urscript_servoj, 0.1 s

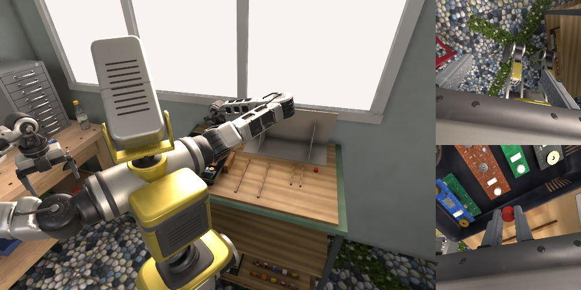R joints 38 104 -48 125 -86 76 8, 286 -414 117, -1 0 -100, 29 -96 0, 19. L joints 118 65 -86 131 -61 104 -110, 290 230 278, 0 0 -100, 0 -100 0, 110. Torso joints 366. Base. Camera -480 136 768, 68 -48 -56, -60 -80 -5
servoj([0.6613, 1.8171, -0.8370, 2.1831, -1.4978, 1.3348, 0.1352]) # right
rq_move(211) # right
servoj([2.0637, 1.1341, -1.5029, 2.2800, -1.0700, 1.8117, -1.9253]) # left
rq_move(0) # left
set_torso([0.366])
set_base([0.000, 0.000, 0.0000])

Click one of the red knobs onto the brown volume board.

servoj([0.6667, 1.5449, -0.6886, 2.1149, -1.5966, 1.5659, 0.2621]) # right
rq_move(255) # right
servoj([2.0632, 1.1342, -1.5032, 2.2792, -1.0699, 1.8117, -1.9260]) # left
set_base([0.000, 0.000, -0.0003])
